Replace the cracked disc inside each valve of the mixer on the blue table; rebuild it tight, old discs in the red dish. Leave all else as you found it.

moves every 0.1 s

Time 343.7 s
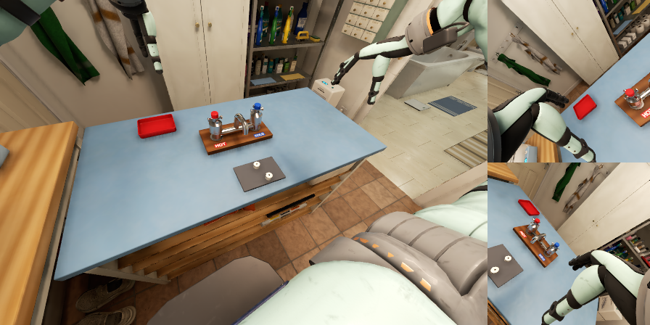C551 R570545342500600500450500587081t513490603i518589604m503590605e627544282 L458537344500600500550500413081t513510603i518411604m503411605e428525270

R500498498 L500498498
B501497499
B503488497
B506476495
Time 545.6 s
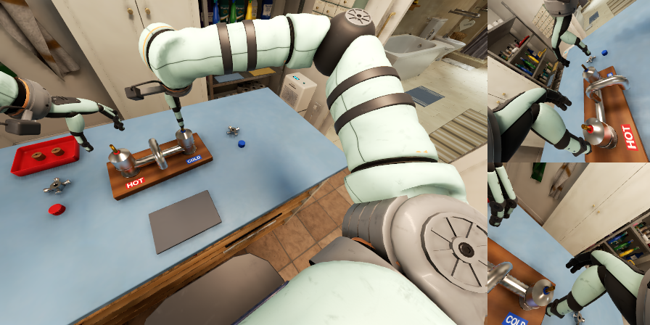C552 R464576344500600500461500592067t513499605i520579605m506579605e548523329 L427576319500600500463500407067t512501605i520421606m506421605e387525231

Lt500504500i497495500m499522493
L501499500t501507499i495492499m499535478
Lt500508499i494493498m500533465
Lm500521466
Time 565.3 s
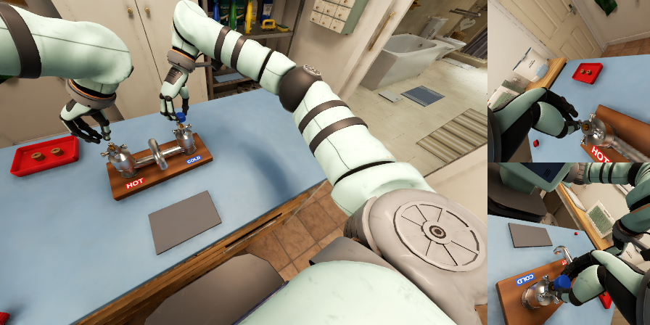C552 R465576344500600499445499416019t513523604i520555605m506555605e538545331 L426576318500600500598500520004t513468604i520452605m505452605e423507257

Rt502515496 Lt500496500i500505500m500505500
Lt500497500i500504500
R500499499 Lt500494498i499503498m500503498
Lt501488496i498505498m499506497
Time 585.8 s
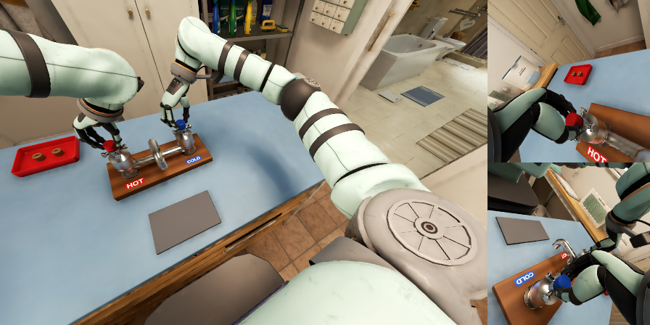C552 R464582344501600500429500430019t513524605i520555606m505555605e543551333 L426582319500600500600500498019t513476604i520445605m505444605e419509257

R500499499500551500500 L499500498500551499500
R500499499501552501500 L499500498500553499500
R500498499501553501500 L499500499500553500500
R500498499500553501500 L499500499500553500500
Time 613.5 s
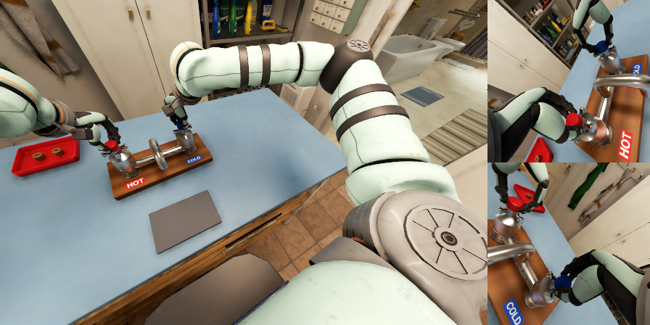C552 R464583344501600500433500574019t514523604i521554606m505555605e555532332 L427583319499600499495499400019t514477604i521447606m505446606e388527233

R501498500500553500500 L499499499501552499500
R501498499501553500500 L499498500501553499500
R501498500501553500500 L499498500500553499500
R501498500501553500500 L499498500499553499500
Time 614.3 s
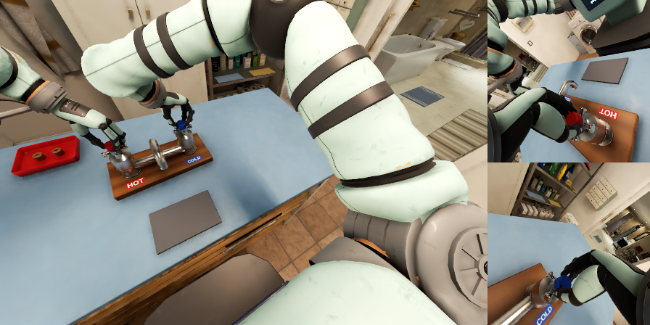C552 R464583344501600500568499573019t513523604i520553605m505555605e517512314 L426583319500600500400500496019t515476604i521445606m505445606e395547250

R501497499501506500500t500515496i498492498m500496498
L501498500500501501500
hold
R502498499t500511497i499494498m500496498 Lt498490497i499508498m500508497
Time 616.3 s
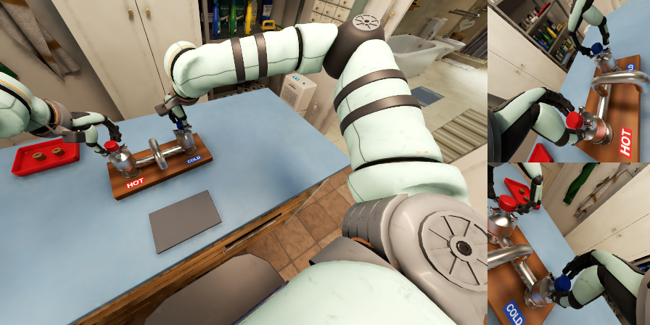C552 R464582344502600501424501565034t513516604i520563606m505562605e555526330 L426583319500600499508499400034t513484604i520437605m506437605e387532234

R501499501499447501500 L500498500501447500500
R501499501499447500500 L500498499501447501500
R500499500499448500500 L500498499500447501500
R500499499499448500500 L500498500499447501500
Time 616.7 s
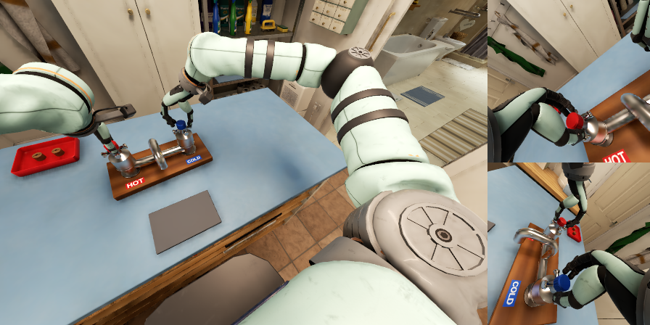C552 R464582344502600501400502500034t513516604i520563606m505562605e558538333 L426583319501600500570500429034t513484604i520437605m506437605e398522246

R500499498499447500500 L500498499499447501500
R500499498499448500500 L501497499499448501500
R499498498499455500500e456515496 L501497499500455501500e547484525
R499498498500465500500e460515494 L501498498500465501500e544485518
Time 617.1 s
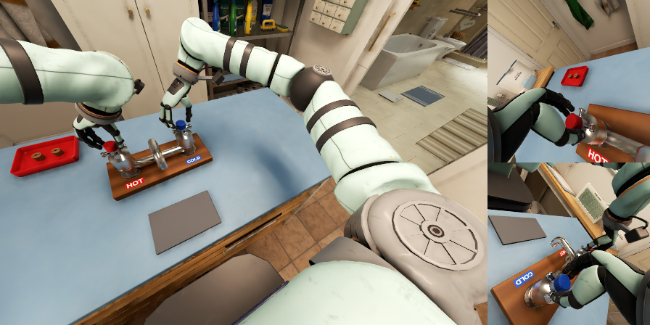C552 R464582344500600500434500424034t513516604i520563606m505562605e542546332 L426583319500600500600500507034t513484604i520437605m506437605e418512258

R500499498501480500500 L501497498500480500500
hold
hold
hold
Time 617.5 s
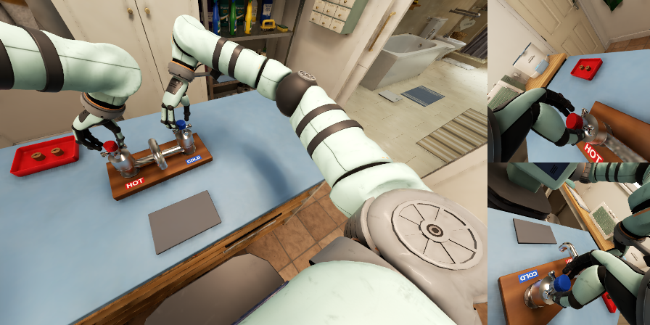C552 R464582344500600500449500414034t513516604i520563606m505562605e537548331 L426582319500600500597500524034t513484604i520437605m506437605e425510260

hold
hold
R500499498
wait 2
Rt500504500i500495499m500498500 Lt500497500i500502500m500503500
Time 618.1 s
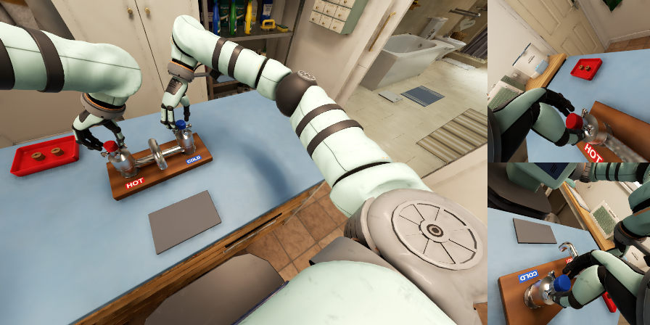C552 R464582344500600501449501414034t513516604i520563606m505562605e537548331 L426583319500600500597500524034t513484604i520437605m506437605e425510260

Rt500506500i500493499m500496500 Lt500495500i500504500m500505500
Rt500506500m500496500 Li500504500
Rt500505500i500496500m500496500 Lt499496500i500504500m500505500
Rt500504500i500498500m500496500 Lt499496500i500504500m500505500
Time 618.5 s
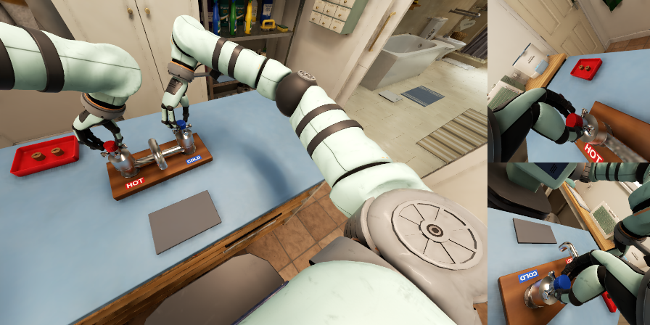C552 R464582344500600501449501414023t513522605i521557605m505558605e537548331 L426583319500600500597500524024t513479604i520442605m506443605e425510260

Rt500499500i499501500m500496500 Lt500496500i500504500m500505500
Rm500495500 Lt500501500i500505500m499500500
Rt500505499i499498500m500499500 Li500505500
Rt501514497i499493499m500496498 Lt500499499i500501500m500501499
Rm500496498 Lt501489498i500502499m500506498
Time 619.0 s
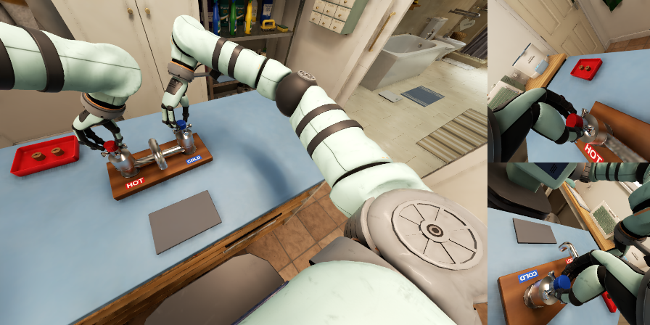C552 R464582344500600501449501414021t513523605i520556605m505556605e537548331 L426583319500600500597500524022t513480605i520446606m505444605e425510260

Rt501511497i500495499 Lt501483495i499505498m500509497
R500498498t501512496i500494498m500495498 Lt501483496i499506498
R500498498500503500500t501514496i499493498m500494498 L500498498500503500500i499506498
R500498498500518500500 L500498498500517500500
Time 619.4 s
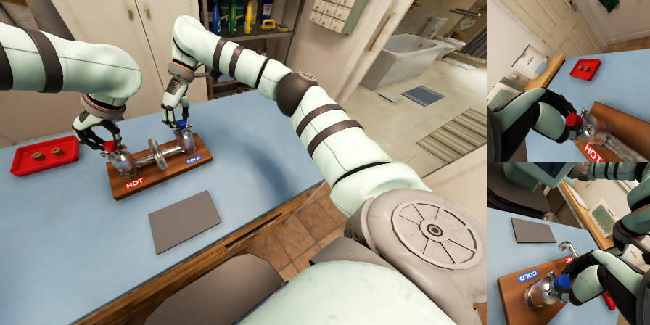C552 R464583344500600500444500417019t512524604i520556605m505555605e538548331 L426583319500600499598500519018t513477604i520447605m505445605e424510260

R500498498500535499500 L500498498500534500500t501484495i499506498m500509497
R500498498500547500500t502514496i499493498 L499498498500545499500t501483495i499507498
R500498498500553500500t502516495i499492498m500493497 L499499498500551499500t501481494i499508498m500510496
R500498498500555500500t503518494i499491498m499492497 L499499498501554499500t501479492i499509497m499511495
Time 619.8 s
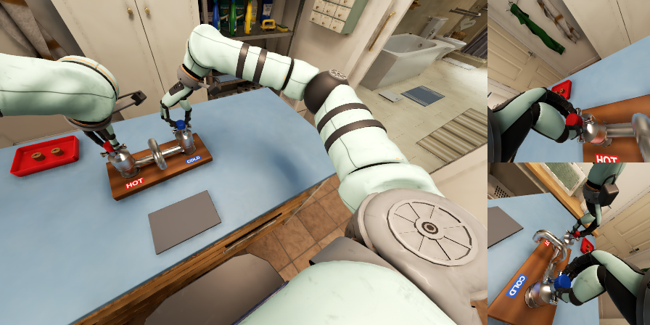C552 R464583344502600500406502466019t512524604i520556605m505555605e553547333 L426583319500600499591500460018t514477604i520447605m506445605e408512251

R500498498501555501500t503520493i499490497m499491496 L499499498501554499500m499511496
R500498498501555501500 L499498498500554500500e461525468
R500498498500555500500 L499498498500554500500
R500498499500555500500i498490497 L499498498500554499500
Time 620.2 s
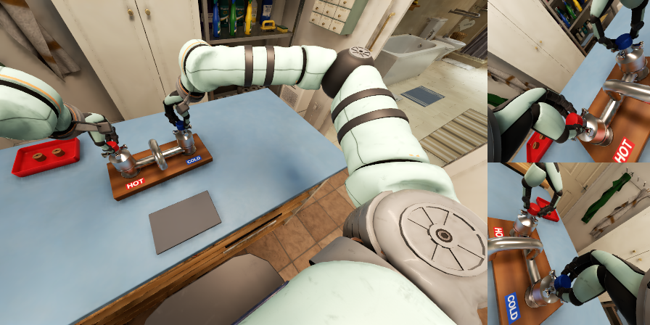C552 R464583344501600499418501557018t512524604i520555605m505555605e559536332 L426583319499600499522499402017t515476604i520447605m505445605e391523237

R499498499501554500500 L499498499500554499500
R499497499501550500500 L499498499500554499500t499480493
R500497499501544500500 L499498499500552498500
R500497500501539499500 L499498500500547498500
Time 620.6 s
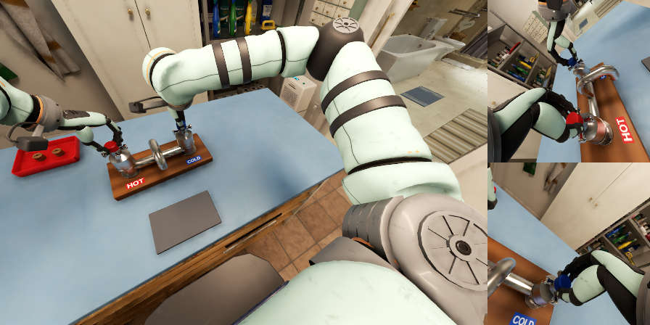C552 R464583344499600499475501597018t511524604i520555605m504555604e546526330 L426583319499600500445499416017t518475604i520446605m505446605e385534232

R500497500501535498500 L500498500500542499500t495481493i498510497
R500497500501533499500 L501498499500537499500
R501497500501533499500t505520493m500492497 L501498499500533499500
R501497500500530499500 L501498499499532499500t491482493i499512496
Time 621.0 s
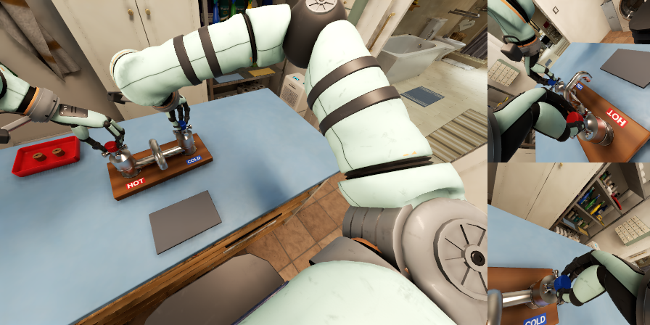C552 R464583344500600500525500597018t510524604i520555605m505555605e532519324 L426583319500600501410500457016t520474604i520445605m504447605e388543239

R501497499500525499500 L501498499499532500500
R501497499501515499500 L501498499500530500500t488483494
Rt507521493 L501498498500525500500e517511523
R501497500500501499500 L501498498500515501500t485483493
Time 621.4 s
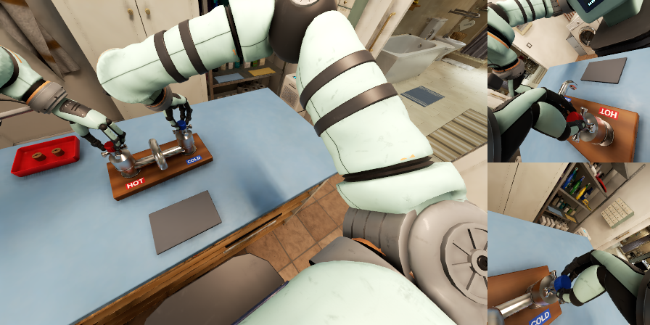C552 R464583343500600500542500591018t510524604i520554605m505555605e526516321 L426583319501600501400501495015t522474604i521445605m503447605e394547248

hold
hold
R501497500500508500500 L501498499499501500500
R501497500500516500500
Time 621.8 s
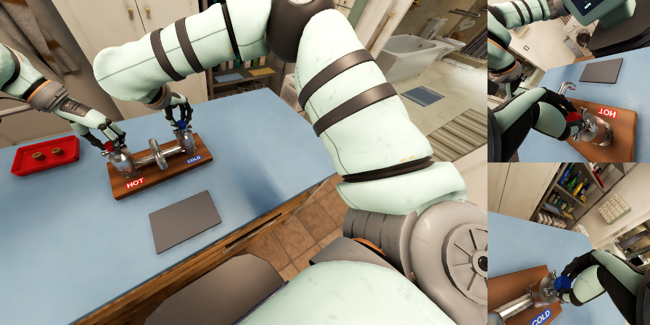C552 R464583344500600500550500587018t510524604i520554605m505555605e525516320 L426583319500600501400500497015t522473603i521445605m503447605e395547250

R501498499500518499500t508521493
R501497499500515499500e483495488
R501497500500509500500 Lm502510495
hold
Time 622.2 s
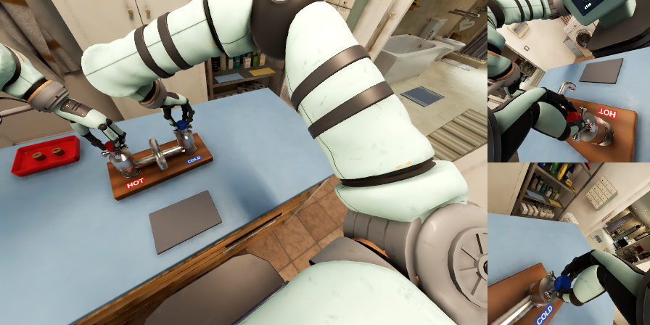C552 R464583344500600500564500576018t510524604i520554605m505555605e519514316 L426583319500600501400500497015t522473603i521445605m503447605e396547250

Rt509521493i498490497
hold
Rt508516495i498492498m500494498 Lt491487496i498508498m501508497
Rt503506499i499497499m500498499 Lt496496499i499503499m501502499
Rt500499500i500501500m500501500 Lt500501500i500499500m500499500
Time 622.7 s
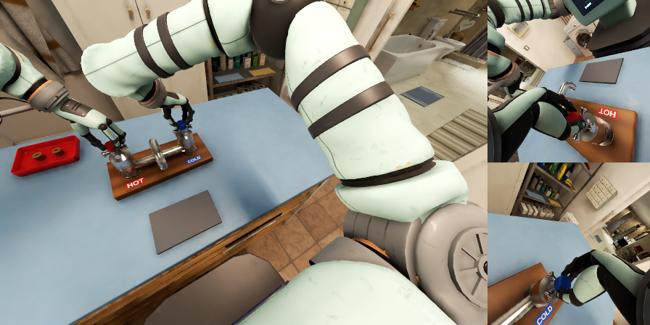C552 R464583344500600500564500576020t510523604i520555605m505555605e519514316 L426583319500600500400500497016t523474603i521444605m503447605e395547250

Rt500499500i500501500m500501500 Lt499502500i500499500m500498500
R501498499500499500500t501499500i500502500m500502500 L501498498500500500500t498502500i500499500m500498500
Rt501498500i500503500m500502500 Lt498503500i500498500m500497500
R501498499500497500500t502494500i500506500m500506500 Lt497506501i500495500m500493500
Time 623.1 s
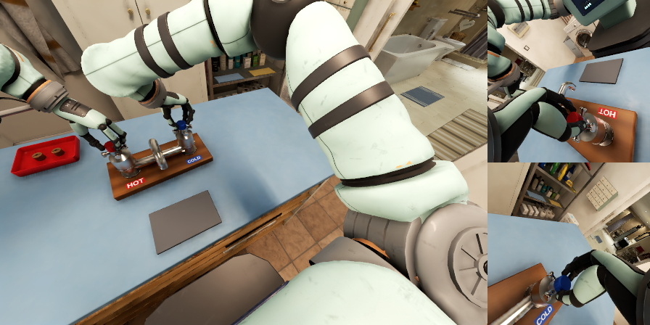C552 R464583344500600500563500577025t509520604i520558605m505558605e519514316 L426583319500600500400500497021t523477604i521442605m503444605e395547249

R501498499500486500500t503493500i500506500 L501498499500499500500t493514501i500490500m501486500
R501499499500473500500t502496500i500504500 L501497499t493517501i499485500m502482500
R502499499500464500500t502499500 L502489499500501501500t494519500i499483500m502482500e504501505
R502498499500459500500 L501480498500500501500t496515500i499487500m501487500e503499504
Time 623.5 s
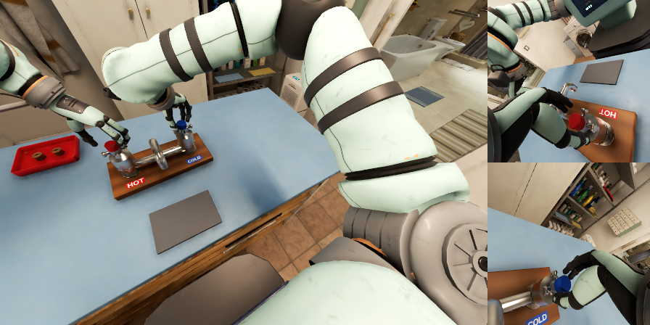C552 R464582344501600500524500597034t512515604i520563605m505563605e528515321 L426580319500600500400500497058t515495605i521424606m505424605e396547250

R502498499499456501500 L492475491500488500500
R502499499499457501500 L481474482500474500500t498504500
R501498499500464500500 L470475474500461500500i500499500
R500498498500473500500 L465478469500453499500
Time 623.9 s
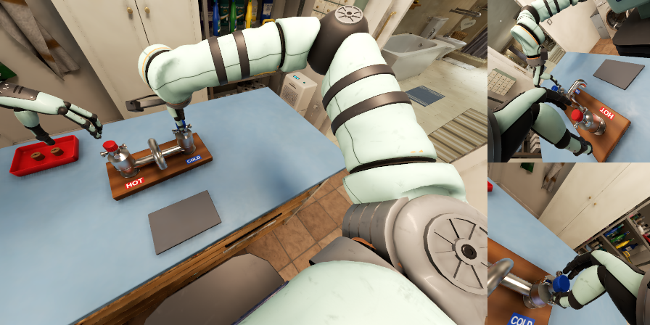C552 R464582344501600500466500594034t513516604i520563605m505563605e544523328 L416569310499600500412499452069t513502605i520420606m505419605e386542235

R500498498500485500500 L467481470500456499500t499500500
L474484476500465499500
L482489485500476500500
L490494492499485500500
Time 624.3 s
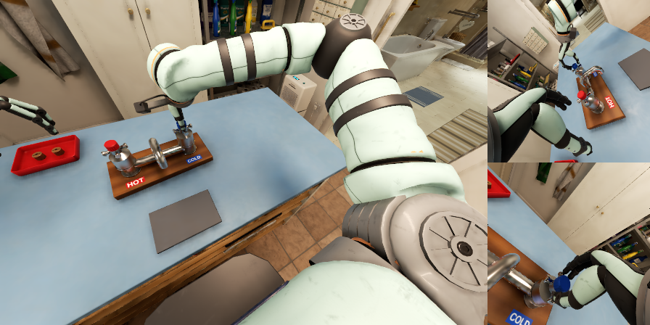C552 R464582344501600500458500591034t513516604i520563605m505563605e548525330 L405564302500600501444500417070t513502605i520420606m505419605e379536215

L496497496499493500500
L500498498500498500500
L501498499
hold
hold
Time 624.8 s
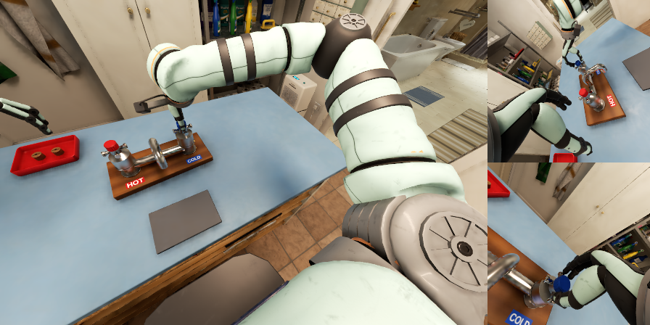C552 R464582344501600500458500591034t513516604i520563605m505563605e548525330 L405563301500600500448500415070t513502605i520420606m505419605e379535212

hold
L502498500
hold
hold
L502499499
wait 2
Rt500505500i500495500m501495500
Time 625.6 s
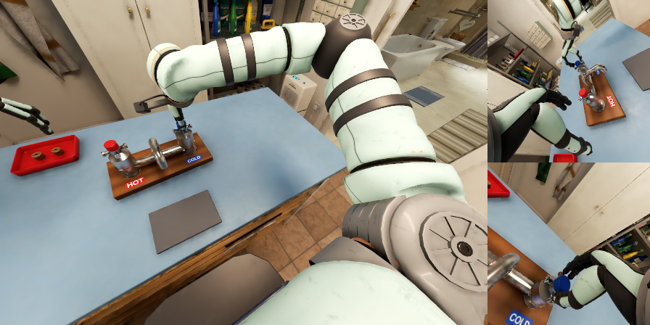C552 R464582344501600500458500591034t513516604i520563605m505563605e548525330 L405563301500600500448500415070t513502605i520420606m505419605e379535212

hold
Rt500505500i500495500m500495500
Rt500504500i500495500m500495500
Rt500504500i500495500m500495500
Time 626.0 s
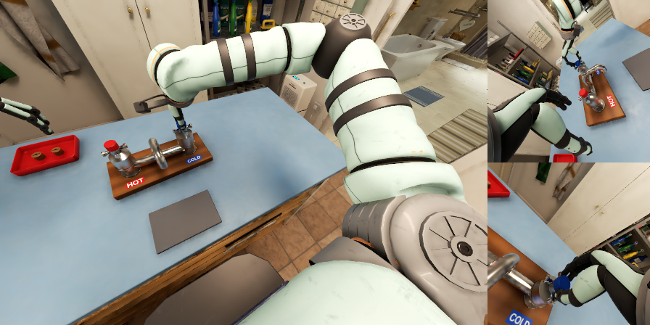C552 R464582344501600500458500591024t513521605i520557605m505557605e548525330 L405563301500600500448500415070t513502605i520420606m505419605e379535212

Rt500499500i500497500m500497500
Rt501509498i499496499m500496498
Rt502520494i498492497m499492496
Rt503527490i498488496m499488495
hold
R502498500500505501500t502526490i499487496m500488495
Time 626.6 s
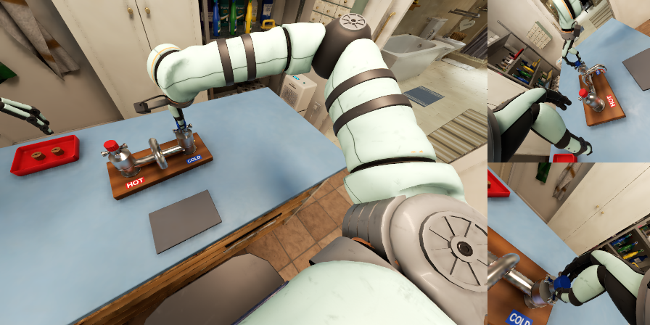C552 R464582344501600500458500591019t513523604i520555605m505555605e548525330 L405563301500600500448500415070t513502605i520420606m505419605e379535212

R502498500500515500500
R501498499500523500500
R501498499500527500500
R501498500500526500500
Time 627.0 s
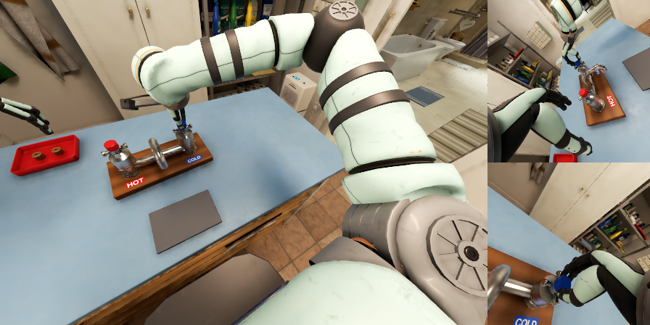C552 R464583344500600500488500599018t509524604i521553605m506555605e541521327 L405563301500600500448500415070t513502605i520420606m505419605e379535212

R502498500500523500500t508525490
R503497499500517500500
Rt511525490m499487494
hold
